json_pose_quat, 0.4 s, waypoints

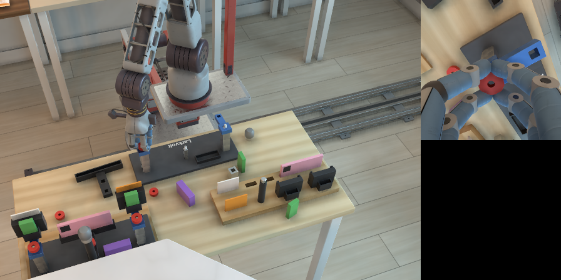R 627 -257 139, 0 0 -100, -88 47 0, 0, tips 19 -6 145, 18 7 146, -18 9 146, -18 -6 146. Base. Camera 1684 -419 1311, -63 23 -74, 35 94 0
{"arm": {"position": [0.627, -0.257, 0.139], "rotation": [0.000, -0.514, 0.858, 0.001], "gripper": 0.000, "thumb": [0.019, -0.006, 0.145], "index": [0.018, 0.007, 0.146], "middle": [-0.018, 0.009, 0.146], "ring": [-0.018, -0.006, 0.146]}, "base": [0.000, 0.000, 0.000]}

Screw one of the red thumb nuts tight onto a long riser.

{"arm": {"position": [0.629, -0.257, 0.139], "rotation": [0.000, -0.529, 0.849, 0.001], "gripper": 0.013, "thumb": [0.018, -0.016, 0.147], "index": [0.018, 0.016, 0.146], "middle": [-0.018, 0.016, 0.146], "ring": [-0.018, -0.016, 0.146]}}
